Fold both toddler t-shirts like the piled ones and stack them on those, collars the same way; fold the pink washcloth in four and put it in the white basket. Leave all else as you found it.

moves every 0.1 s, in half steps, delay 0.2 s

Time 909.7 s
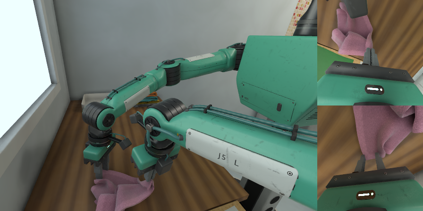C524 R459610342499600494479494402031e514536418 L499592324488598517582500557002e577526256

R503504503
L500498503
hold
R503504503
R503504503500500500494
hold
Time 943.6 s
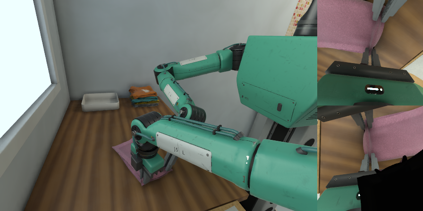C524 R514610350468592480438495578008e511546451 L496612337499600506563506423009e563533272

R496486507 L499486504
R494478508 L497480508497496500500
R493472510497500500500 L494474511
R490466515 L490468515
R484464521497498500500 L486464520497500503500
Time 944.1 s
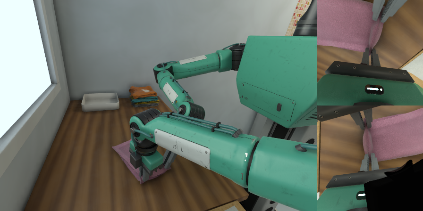C524 R512606352468593480437495578008e510543453 L495608339499600505565505424008e561532274

R480464525497498503500 L483462525496500501500
R480464528496498501500 L481464527496500501500
R479468530494498500500 L477466528493500501500
R476472530492498500500e501482550 L477472528489500500500
R476476532490496499500 L476476532487500498500
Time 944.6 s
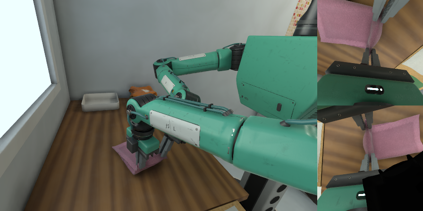C524 R507598358467592477436497577008e509539463 L490600344498600503565503424008e557527280

R471476537490496499500 L474476534489500500500
R471480537489496500500 L473480535489498500500e470480558
R471486537489496500500 L473486535489498500500
R471496537492496500500 L473494535489500500500
R470502535493498501500e514492545 L474502534491500503500
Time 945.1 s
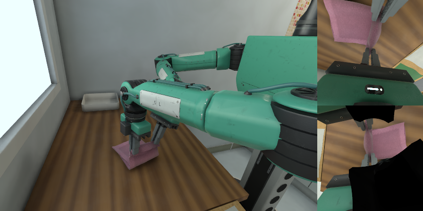C524 R500592367469589467434504575008e511536478 L483594352499600492566495425008e549522294

R471510534494498503500e515498544 L473510532493500504500
R473514535494498503500e517502543 L473516532493500504500
R476520532494498503500 L476520532493500504500
R476520530494500503500 L477520528493500504500
R480520525496500504500 L481520521496500504500
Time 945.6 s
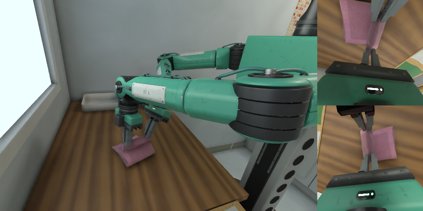C524 R492594376468587461432508573008e516536490 L475596362497599485566491425008e544524309

R483520523 L486520520499500504500
R487522518500500503500 L489522517499500504500
R489524517500502503500 L487524515499500504500
R490524513501502504500 L490524513499500504500
R491524511 L493522510501500504500
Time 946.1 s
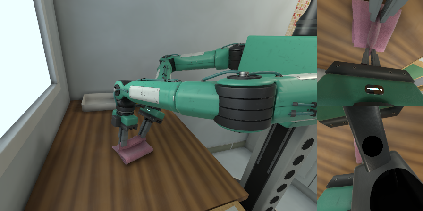C524 R486601383466585459432507573008e519539496 L470603368493598482566491425008e542528318

R494522508500500503500 L494522508501500504500
R496518507 L496520507
R499512504500500503500
hold
hold
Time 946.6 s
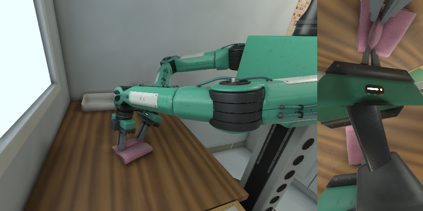C524 R484606385464584460432506573008e520541497 L468608371491598482566493425008e542531322

L501504499
L501504499
hold
hold
hold
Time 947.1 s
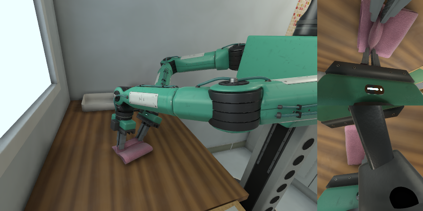C524 R484606385463584460432505573008e520542497 L468608371491598482566493425008e542531322

R500498500501502499505 L501500499501500501510
R500496500503502500512 L501498499503500503512
R500494500 L500496500503502503500
R501494501501502501503 L501494501503502503503
R499494504503504503500 L499492504504502504500
R496494507506504506500 L497494506506502506500
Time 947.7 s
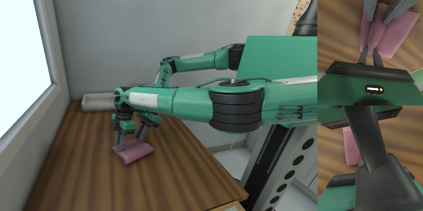C524 R483605386462584461433505574023e520541497 L467607371489598484565495425023e542531321

R493494510507504507500 L491494508507502507500
R489496514507506507500 L490496513508502509500
R487498515506506506500 L489496517510502507500
R486498517508506506500 L489498517510502507500
R486498520507506504500e497490500 L486498520507500507500
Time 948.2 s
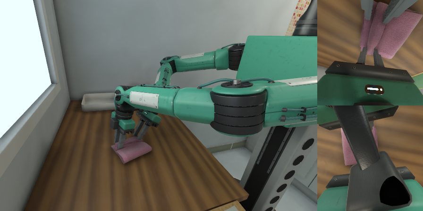C524 R481605390456584468437497578023e520541497 L464607374483598491564505423023e543531319

R484498521506506506500 L484498521506500506500
R483498523506504506500 L484498521506502506500
R487498518504504504500 L487498518506502506500
R491490511503502503500 L491490511
R493484507 L494482508
